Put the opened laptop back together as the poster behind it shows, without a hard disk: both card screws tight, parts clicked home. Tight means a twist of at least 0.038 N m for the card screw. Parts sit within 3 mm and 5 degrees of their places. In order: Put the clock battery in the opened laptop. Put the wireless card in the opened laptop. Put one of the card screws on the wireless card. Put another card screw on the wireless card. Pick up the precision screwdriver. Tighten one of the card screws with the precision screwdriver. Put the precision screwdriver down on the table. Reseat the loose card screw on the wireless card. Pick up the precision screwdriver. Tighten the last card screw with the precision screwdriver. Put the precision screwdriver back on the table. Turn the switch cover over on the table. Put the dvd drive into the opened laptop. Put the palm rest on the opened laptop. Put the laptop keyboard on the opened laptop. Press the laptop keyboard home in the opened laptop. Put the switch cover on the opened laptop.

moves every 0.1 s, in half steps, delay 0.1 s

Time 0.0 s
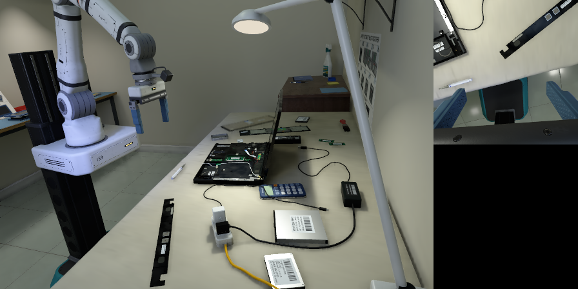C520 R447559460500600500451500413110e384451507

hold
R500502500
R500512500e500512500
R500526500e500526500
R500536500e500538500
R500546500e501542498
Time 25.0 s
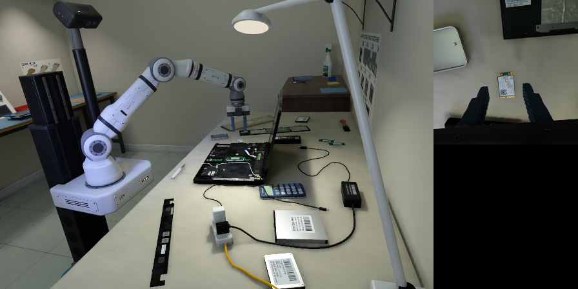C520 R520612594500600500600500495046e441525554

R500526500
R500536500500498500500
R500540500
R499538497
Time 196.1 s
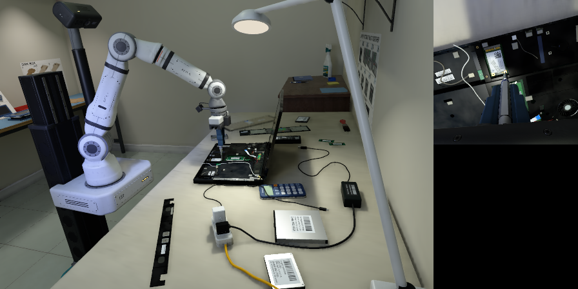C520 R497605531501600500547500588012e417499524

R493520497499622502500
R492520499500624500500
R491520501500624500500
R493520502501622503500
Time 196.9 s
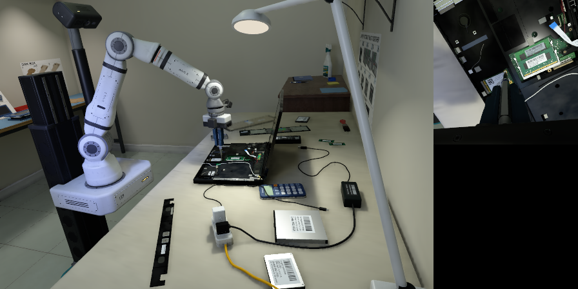C520 R494605530501600499576499435012e415498524

R497520507502622501500
R499520508501624503500
R501520509502624501500
R502520507502622501500
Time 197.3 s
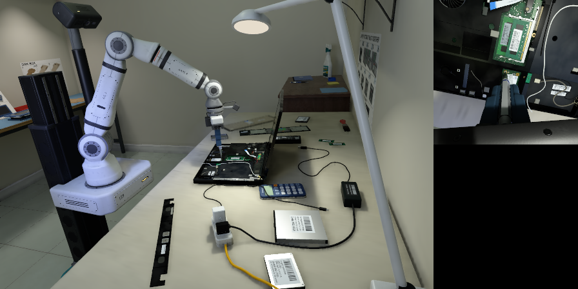C520 R494605532501600499497499400012e415498524

R504520506502622501500
R506520507504624501500
R507520505502624501500
R507520503502622501500
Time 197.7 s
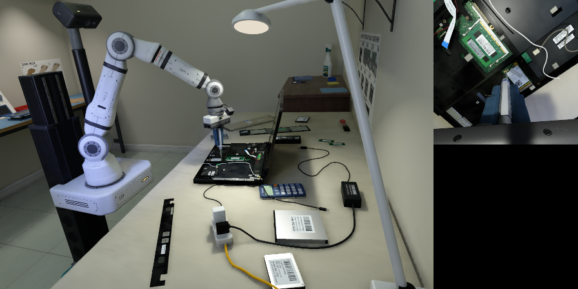C520 R494605533500600499420500440012e416498525

R506520500502622501500
R506520500503624499500
R505520498501624498500
R505520498500622500500
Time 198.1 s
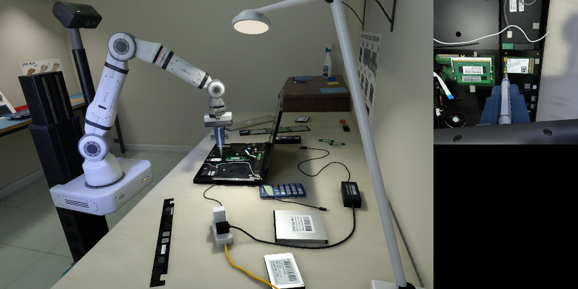C520 R496605533500600500403500525012e417499525

R504520495502622501500
R504520495502616501500
R501520496502574501500
R501520498500530500500
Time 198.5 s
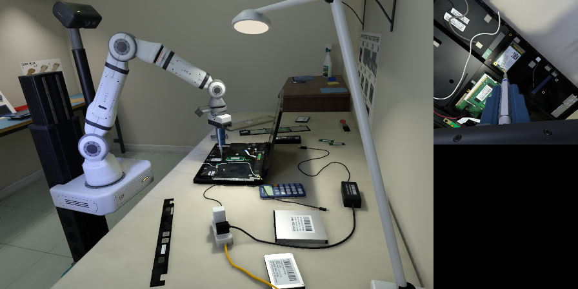C520 R497605532500600500456500590012e417499524

hold
hold
hold
R500508500
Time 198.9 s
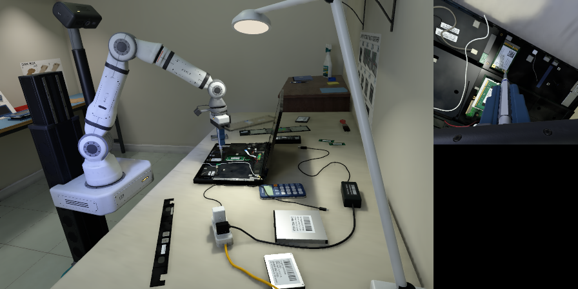C520 R497605532500600500468500595012e417499524

R500498500499492502500
R497496501500450500500
R496496505500406500500
R495498507500386500500
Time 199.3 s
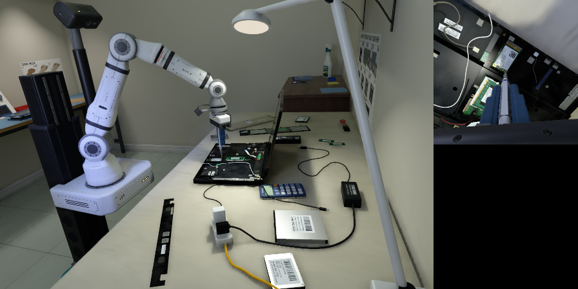C520 R497604532500600500445500584012e417499524

R496500505500380500500
R495500502500380500500
R493500502500380500500
R494500500500380500500
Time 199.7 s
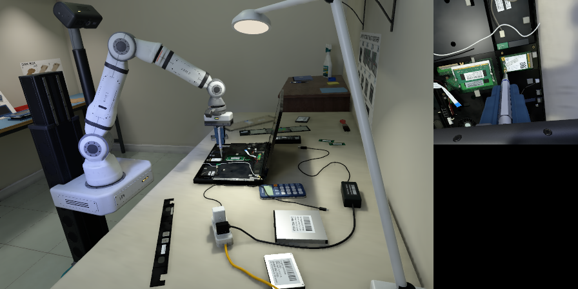C520 R496604533500600500401500511012e416498525

R493500497500380500500
R493500497500380500500
R495500496500388500500
R497500497500428500500
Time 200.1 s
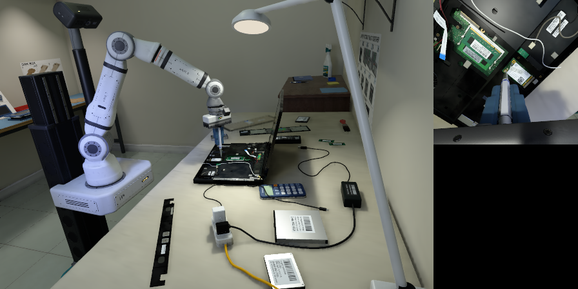C520 R494604533500600500421500438012e415498524

R498504499
R500512500500496500500
R502520501500508500500
R504520501500550500500
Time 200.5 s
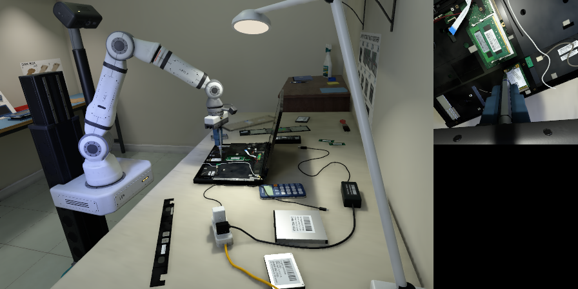C520 R494605533500600500445500417012e415498524

R505520504499594502500
R506520502500616500500
R506520502500622500500
R506520500502624501500
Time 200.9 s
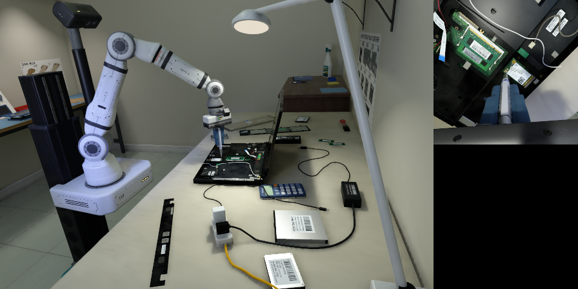C520 R495605533500600500409500459012e416498525

R507520498501624503500
R505520498502624501500
R505520498500622500500
R504520495500622500500
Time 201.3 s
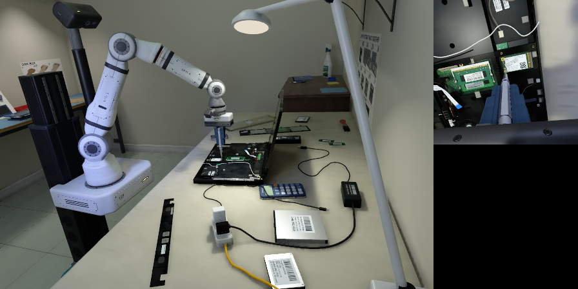C520 R496605533500600500411500545012e417499525

R502520494501616503500
R501520496502574501500
R499520497500530500500
hold
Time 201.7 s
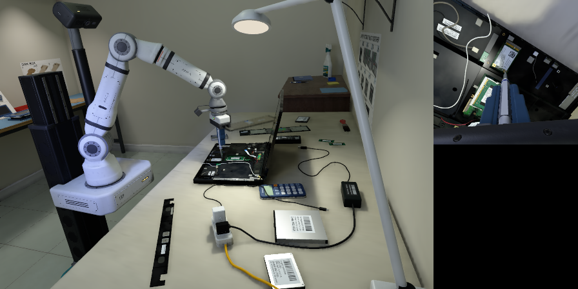C520 R497605532500600500467500594012e417499524

R500520500499502502500
hold
hold
R500520496502524501500
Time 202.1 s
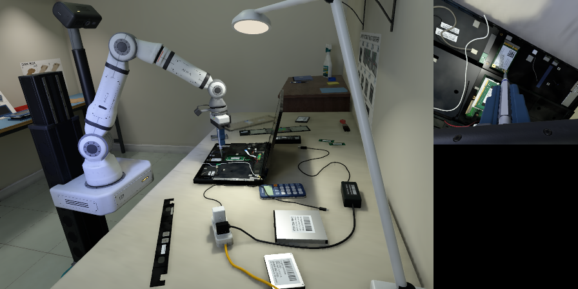C520 R497605532500600500468500595012e418499524

R500520496502528501500
hold
hold
hold
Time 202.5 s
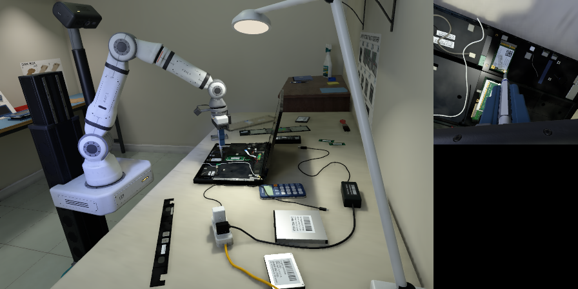C520 R497605532500600501479499598012e418499524

R498514499
R498506499
R498500499
R498496499
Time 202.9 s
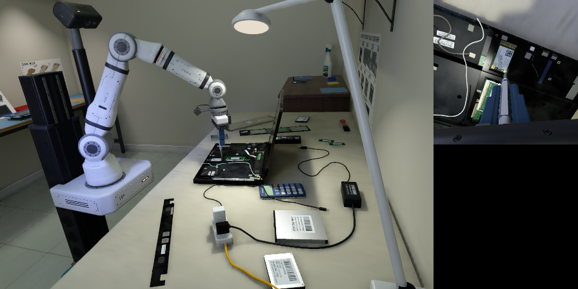C520 R497605532500600501479499598012e417499524

hold
R500496500
hold
hold
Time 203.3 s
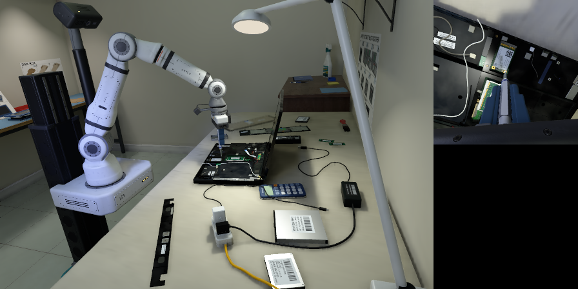C520 R497604532500600501479499598012e417499524

R500500500500498500500
R500500500500492500500
R500500500500478500500
R499500502500462500500
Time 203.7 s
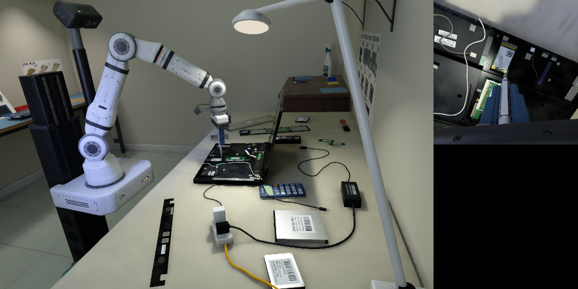C520 R497604532500600501472499596012e417499524

R499500504498452499500
R498500506498454499500
R499500504500468500500
R499500502500484500500
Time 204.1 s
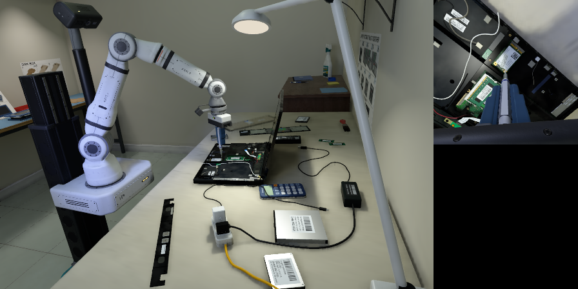C520 R496604532500600500446500584012e417499524

hold
hold
hold
R497500501500452500500
R497502503500406500500
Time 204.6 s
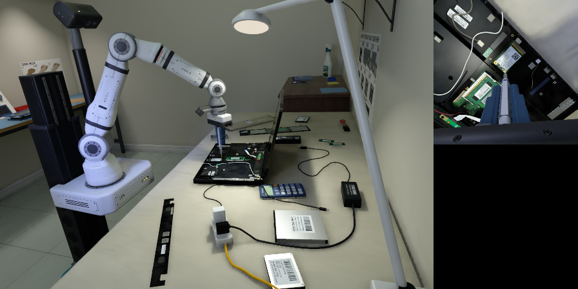C520 R496604533500600500442500582012e417499524

R494502504500388500500
R495500502500386500500
R494498500500384500500
R494500500500384500500
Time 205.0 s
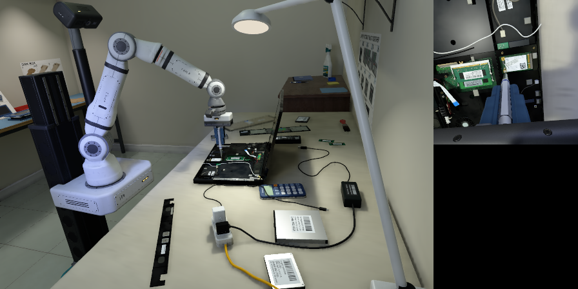C520 R496604533500600500402500519012e416498525

R494500500500386500500
R494500498500386500500
R495500496500386500500
R496500494500384500500
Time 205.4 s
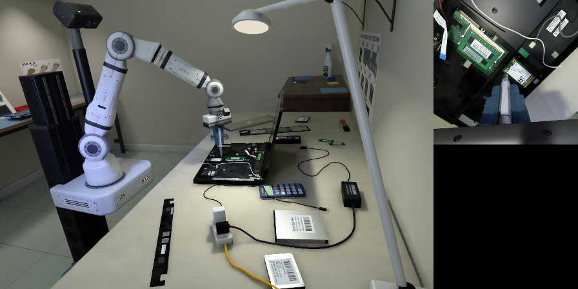C520 R494604533500600500421500439012e415498524

R496500494500384500500
R498498495500386500500
R500498494498386499500
R502500494498384499500
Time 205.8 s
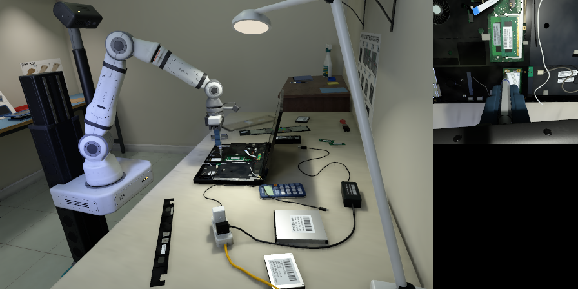C520 R493604532500600501494501400012e415497524

R502500494500384500500
R502500494500386500500
R504500495500386500500
R503500497498392499500
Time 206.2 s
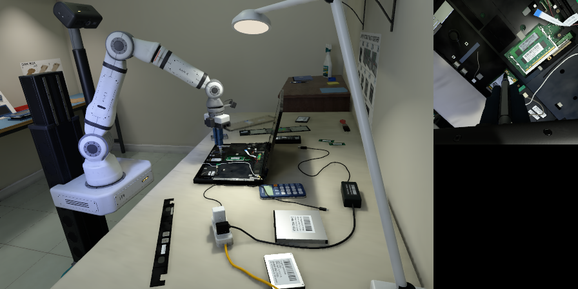C520 R494604530500600500578500438012e415498524

R503500497500432500500
R500502500500474500500
R500512500
R500520500500508500500
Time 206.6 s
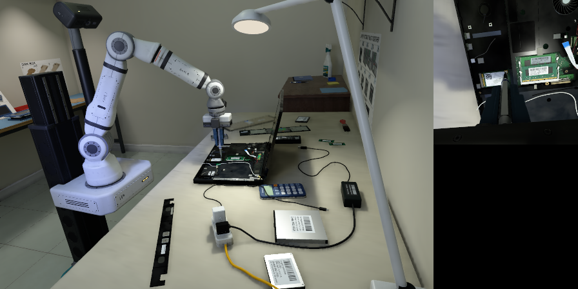C520 R495605530500600500597500475012e416498524

R497522501500546500500
R497522503500588500500
R496522505500610500500
R496522505501614503500
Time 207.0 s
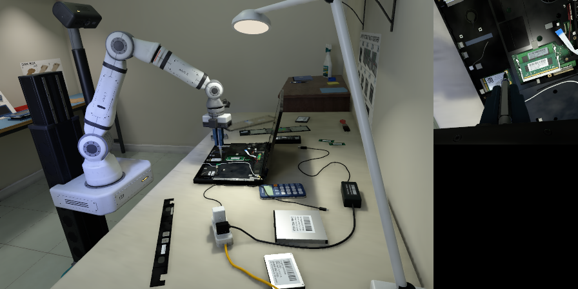C520 R494605530501600500578499437012e415498524

R496522505501614503500
R498522506501614503500
R497522507501614503500
R500522506501614503500
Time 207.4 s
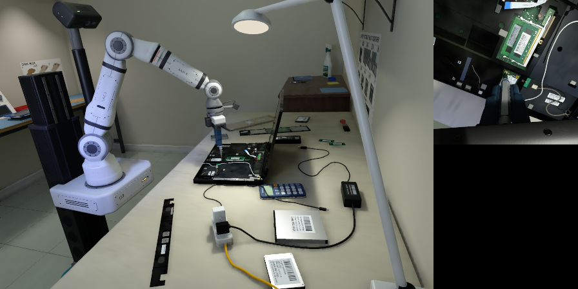C520 R494605531501600500517500401012e415498524

R500522506501614503500
R502522507501614503500
R502522505501614503500
R503522503503614503500
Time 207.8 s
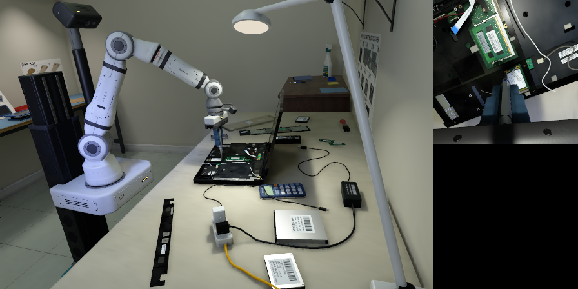C520 R494605533501600499439500421012e415498524

R503522503503614503500
R504522501501614503500
R504522501501614503500
R504522500502614501500
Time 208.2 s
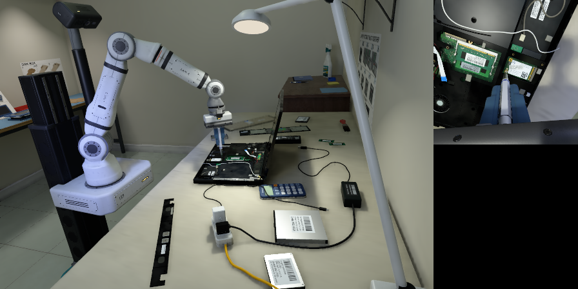C520 R495605533501600499400501491012e416498525

R503522497502614501500
R503522497502614501500
R502522494502614501500
R502522494501606503500
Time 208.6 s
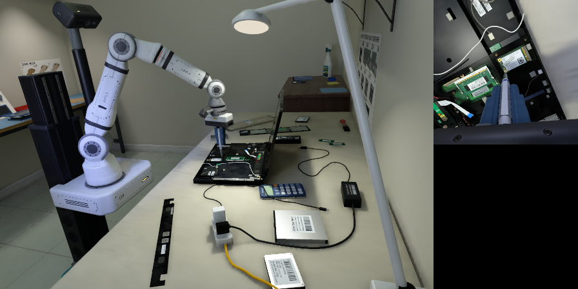C520 R496605533501600500426501567012e417499525

R500522496501568503500
R498522499499528502500
hold
R498522499
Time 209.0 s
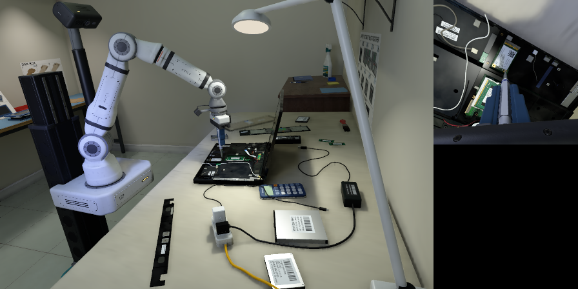C520 R497605532501600500467500595012e417499524

hold
hold
hold
hold
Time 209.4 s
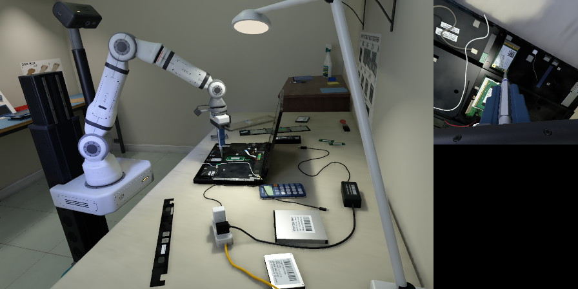C520 R497605532501600500468500595012e417499524

hold
hold
hold
hold
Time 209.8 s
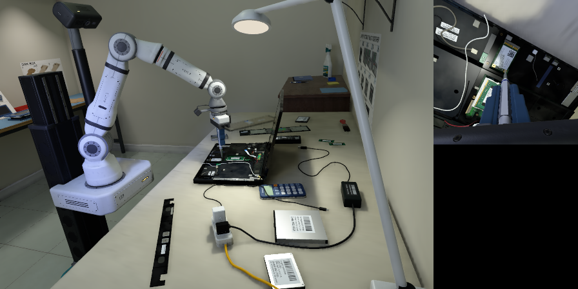C520 R497605532501600500468500595012e417499524

hold
hold
hold
hold
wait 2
